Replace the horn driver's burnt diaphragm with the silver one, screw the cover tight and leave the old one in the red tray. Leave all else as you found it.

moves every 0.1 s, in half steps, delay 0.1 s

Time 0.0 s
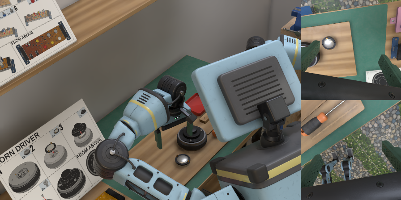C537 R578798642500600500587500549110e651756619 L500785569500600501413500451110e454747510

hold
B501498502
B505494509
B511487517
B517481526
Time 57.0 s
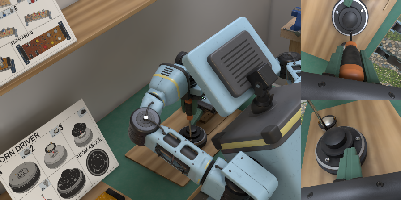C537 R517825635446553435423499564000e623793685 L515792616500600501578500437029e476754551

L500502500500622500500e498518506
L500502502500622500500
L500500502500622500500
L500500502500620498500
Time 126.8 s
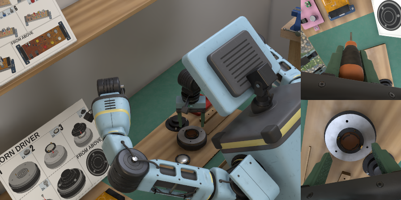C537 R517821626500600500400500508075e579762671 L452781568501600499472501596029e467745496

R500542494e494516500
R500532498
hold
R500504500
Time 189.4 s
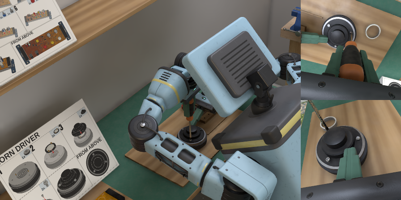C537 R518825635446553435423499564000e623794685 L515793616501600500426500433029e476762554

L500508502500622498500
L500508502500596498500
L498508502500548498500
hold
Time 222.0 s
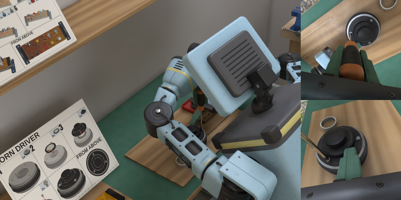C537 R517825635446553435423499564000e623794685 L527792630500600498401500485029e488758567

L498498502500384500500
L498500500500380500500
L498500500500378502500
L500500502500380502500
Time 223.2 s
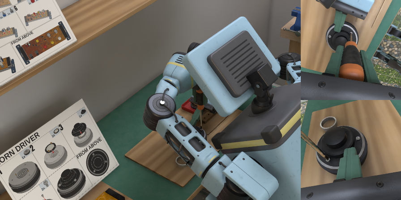C537 R517825635446553435423499564000e623794685 L527791630500600501594501465029e490747563

L498500502500378500500
L498500500500378500500
L500500500500378500500
L498500500500378500500e517468493
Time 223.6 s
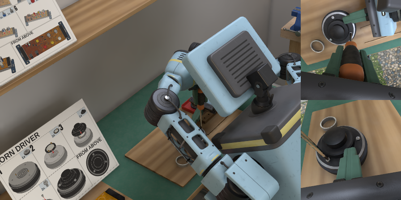C537 R517825635446553435423500564000e623794685 L527791630499600501586500552029e492741561

L498500500500380502500
L500500500500380502500
L500500500500380500500
L500500502500386500500
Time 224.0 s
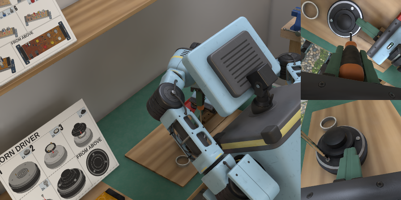C537 R517825635446553435423499564000e623794685 L527791630498600500513501599029e496734560

L498508502500428500500e518478497
L498516500500482500500e510488499
L500512500500546498500e494508502
L498508502500594500500
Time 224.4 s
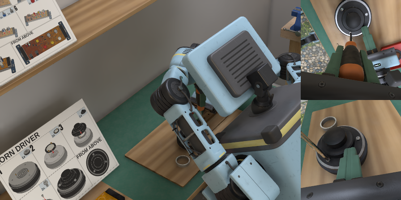C537 R518825635446553435423499564000e623794685 L527793630499600499477500597029e498732559

L498508502498618500500
L498508502498624498500
L498508502500624498500
L498508502500622498500
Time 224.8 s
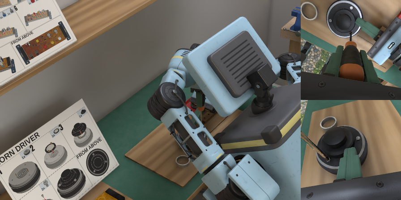C537 R518825635446553435423499564000e623794685 L527793630499600500557501582029e493739561

L498508502500624498500e484528505
L498508502500624498500
L500508502500624500500
L500508502500624500500
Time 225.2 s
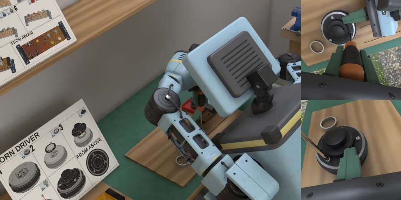C537 R518825635446553435423499564000e623794685 L527793630499600501600500507029e491744562

L498508502500624498500
L498508502500622498500
L498508502500622498500e490528505
L498508502500624498500e492526505
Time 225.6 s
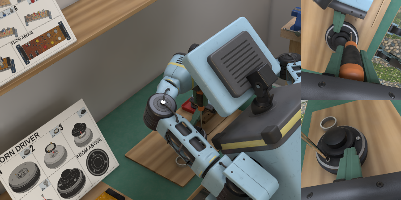C537 R518825635446553435423499564000e623794685 L527793630500600501568500427029e489750563

L498508502500624498500e494524506
L498508502500624498500e494526506
L498508502500624498500e496522506
L498508502500624498500
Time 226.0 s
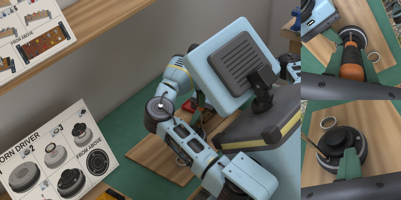C537 R518825635446553435423499564000e623794685 L527793629501600500485500401029e488754565

L500508502500624498500
L500508502500624498500
L498510502500624498500
L498510502500616498500
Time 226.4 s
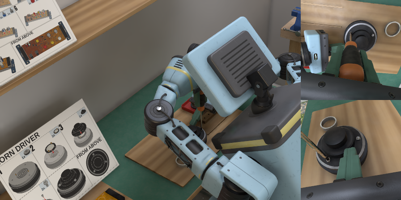C537 R518825635446553435423499564000e623794685 L527793629501600499413500450029e488758566

L498508502500574498500
L500508502500528500500
hold
hold
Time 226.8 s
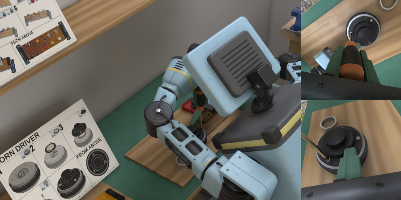C537 R518825635446553435423499564000e623794685 L527793629500600499400500492029e488759567

L498500502e500492498
L498490502500492498500e502480496
L498490502500450498500e502480496
L498494502500406500500e501480492
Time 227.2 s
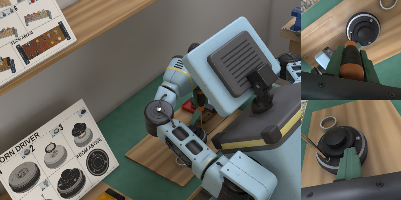C537 R517825635446553435423500564000e623794685 L527792630501600499401500485029e488756566

L498498502500384500500
L498500502500380502500
L500500500500378500500
L500500500500378500500
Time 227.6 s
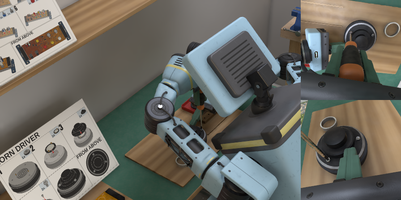C537 R517825635446553435423500564000e623794685 L527791630501600499446500416029e488753565

L500500502500380500500e503474490
L500500502500378502500
L498500502500378500500
L498500502500380500500
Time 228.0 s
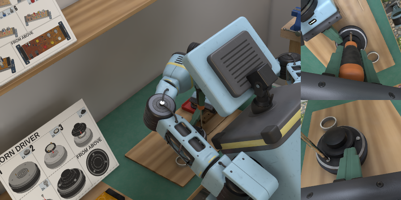C537 R517825635446553435423499564000e623794685 L527791630501600500532500405029e489748563

L498500500500378500500
L500500500500378502500
L498500500500380502500e513468491
L498500502500380502500
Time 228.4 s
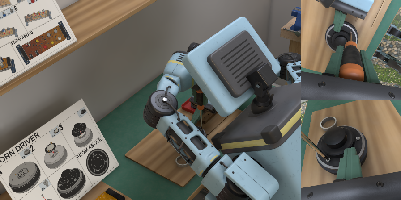C537 R517825635446553435423500564000e623794685 L527791630500600501594500465029e491742561

L498500502500380500500
L498500502500380500500
L500500500500378502500e523466492
L500500500500378502500
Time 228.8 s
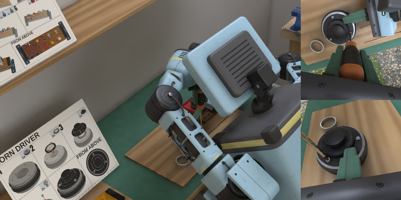C537 R517825635446553435423500564000e623794685 L527791630499600501586500552029e495736560

L500498500500380500500
L498498500500378500500
L498500500500380502500e529466494
L498502502500388502500
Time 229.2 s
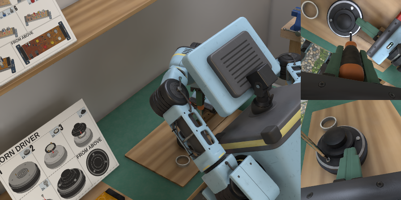C537 R517825635446553435423500564000e623794685 L527791630499600500513501599029e500729558

L500508502500428500500
L500516500500482500500e490514503
L500514500500546500500e457554515
L498510502500594498500e449566516
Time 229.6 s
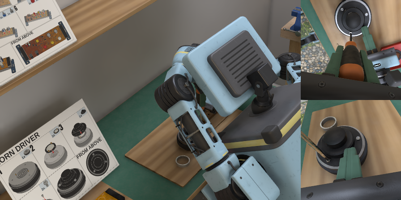C537 R518825635446553435423499564000e623794685 L527793630498600499477500597029e498732559

L496508502498618498500
L498508502500624498500
L498508502500624498500
L498508502500622498500
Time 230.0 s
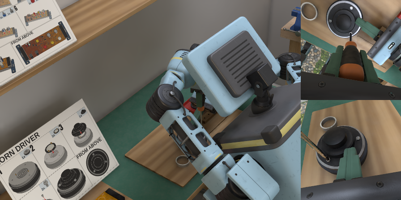C537 R518825635446553435423499564000e623794685 L527793630498600500557501582029e492741561

L498508502500624498500
L498508502500624500500
L498508502500616500500e492518503
L498508502500612498500e494512502
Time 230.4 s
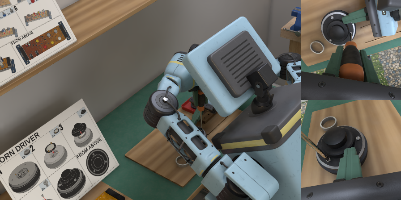C537 R518825635446553435423499564000e623794685 L527793630499600501600501508029e490746562

L498508502500612498500e494516504
L500508502500618500500
L500508502500622500500
L498508502500622498500
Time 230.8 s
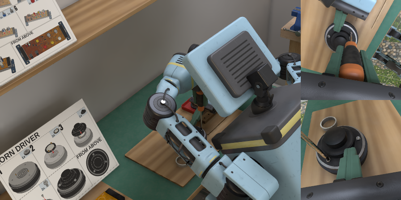C537 R518825635446553435423499564000e623794685 L527793630500600501573500431029e489750563

L498508502500624498500
L498508502500622498500
L498508502500624498500
L498508502500624498500e498518506
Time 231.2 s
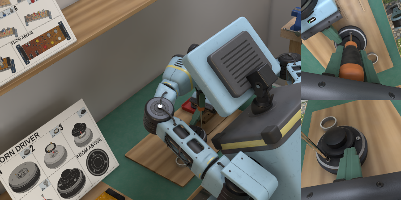C537 R518825635446553435423499564000e623794685 L527793629501600500492500400029e488755565

L498508502500624500500e500516506
L498508502500624500500e500518506
L498508502500624500500e500518506
L498508502500622498500e500518506
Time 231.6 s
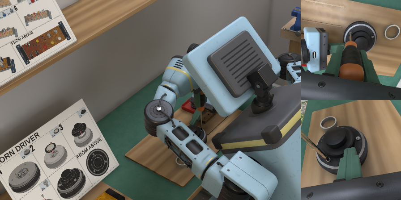C537 R518825635446553435423499564000e623794685 L527793629501600499417500445029e488758566

L498508502500586500500
L498508502500540500500
hold
hold
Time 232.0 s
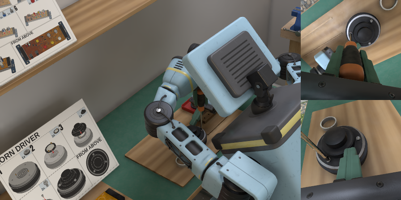C537 R518825635446553435423499564000e623794685 L527793629500600498400500491029e488759567

L498498502
L498490502500494500500e504482498
L500488502500452500500e503474492
L500494502500404500500e501478492
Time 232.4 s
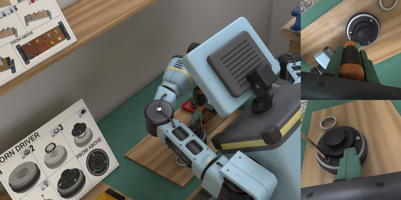C537 R517825635446553435423500564000e623794685 L527792630501600498403500477029e489756566

L500500502500384500500
L498500502500378500500
L500500500500378500500
L500500500500378500500
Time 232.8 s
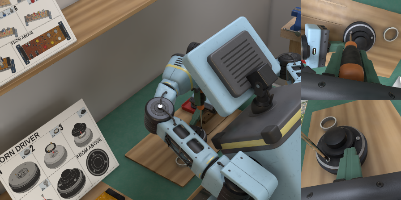C537 R517825635446553435423500564000e623794685 L527791630502600499455500410029e488753565

L498500502500380502500e503476490
L498500502500380502500
L500500502500378500500
L500500502500378500500e507472490
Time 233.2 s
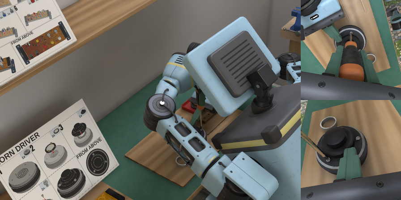C537 R517825635446553435423500564000e623794685 L527792630501600500541500409029e489748563

L498500502500378500500
L498500500500380502500
L498500500500380502500
L500500502500378500500
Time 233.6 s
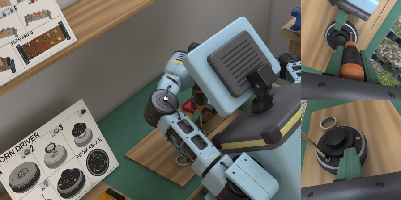C537 R517825635446553435423499564000e623794685 L527792630500600501597500476029e491743561

L498500502500378500500e517466491
L498500500500380502500
L498498500500378502500
L500500500500378502500
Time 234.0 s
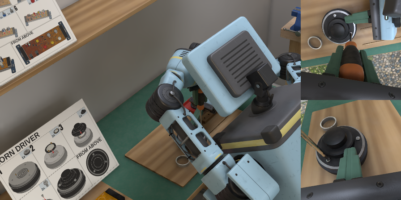C537 R517825635446553435423499564000e623794685 L527791630499600501580501561029e495736560

L500500500500378500500
L500500500500378500500
L498498500500378500500e531466494
L498500502500388502500
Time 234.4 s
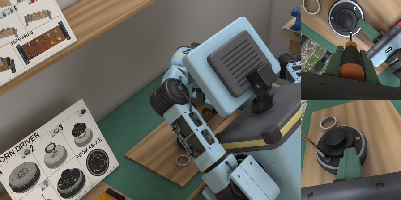C537 R517825635446553435423500564000e623794685 L527791629499600499502501600029e500730558

L500508502500428502500
L500516500500482500500e488514505
L500514500500546498500e453554513
L498508502500596498500e449566516
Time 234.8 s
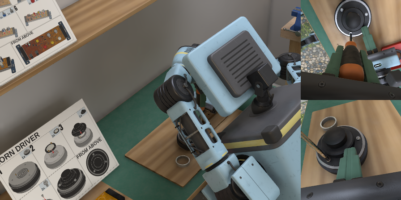C537 R518825635446553435423499564000e623794685 L527793630498600499485500599029e498732559

L496506502498618498500
L498506502500622498500
L498506502500622498500
L498508502500622500500
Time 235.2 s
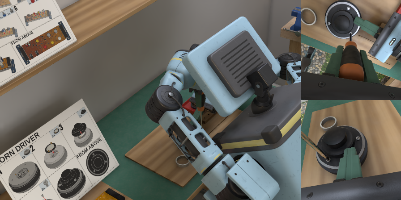C537 R518825635446553435423499564000e623794685 L527793630499600501566501575029e492741561

L498508502500624498500
L498508502500624498500
L498508502500618500500e492518503
L498508502500610500500e496510502
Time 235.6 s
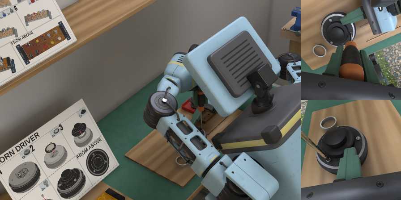C537 R518825635446553435423500564000e623794685 L527793630500600501600500498029e490746562

L498508502500612500500e494516504
L498508502500618498500e492524505
L498508502500624498500
L498508502500622498500
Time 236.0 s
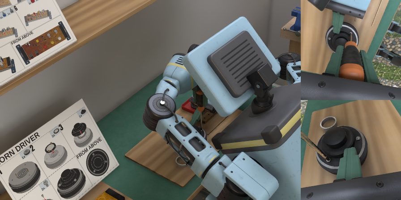C537 R518825635446553435423499564000e623794685 L527793630501600501564500423029e488750563

L498508502500622500500
L498508502500624500500
L498508502500624498500
L498508502500624498500
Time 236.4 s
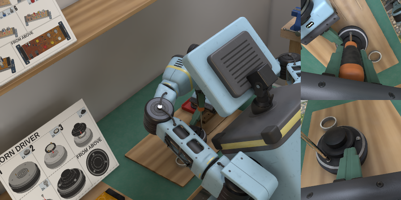C537 R518825635446553435423499564000e623794685 L527793629502600499480500402029e488755565

L498508502500624500500e500516506
L500508502500622500500e500514504
L498508502500624500500e500514504
L498508502500622498500
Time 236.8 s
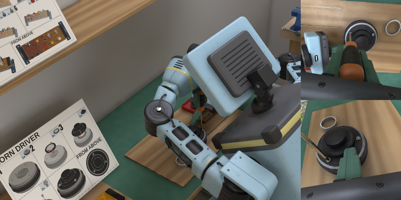C537 R518825635446553435423499564000e623794685 L527793629501600498411500454029e488758566

L498508502500588498500
L498508502500540500500
L498508502500510500500
hold
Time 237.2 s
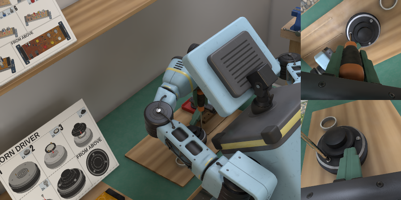C537 R518825635446553435423499564000e623794685 L527793629500600498400500491029e488759567

hold
L498500502
L498490502500500500500e504482498
L500488502500466500500e504476496
L500492502500416500500e502478494
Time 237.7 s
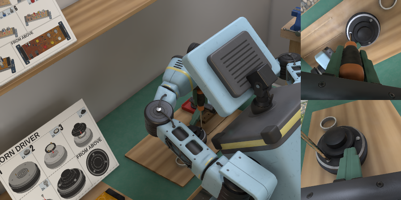C537 R517825635446553435423500564000e623794685 L527792630501600498402500482029e489757566

L500498502500386500500
L498500502500380500500
L498500500500380500500
L500500500500378500500
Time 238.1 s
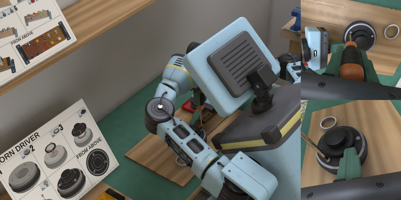C537 R517825635446553435423500564000e623794685 L527791630502600499449500414029e488753565

L500500502500378502500e503478492
L500500502500380500500
L500500502500380500500
L498500500500378500500e507472492
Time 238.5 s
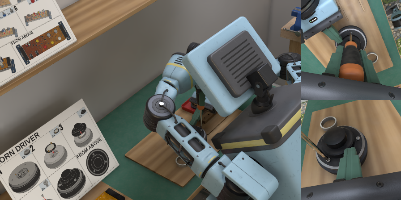C537 R517825635446553435423499564000e623794685 L527792630502600501536500407029e489749563

L498500502500380502500
L498500500500380502500
L500500500500378500500
L498500502500378500500e513468491
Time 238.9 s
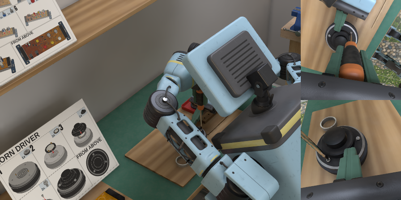C537 R517825635446553435423499564000e623794685 L527791630500600501595500469029e490743561

L498500502500378500500
L498500502500378502500
L498500500500378502500
L498498500500378502500
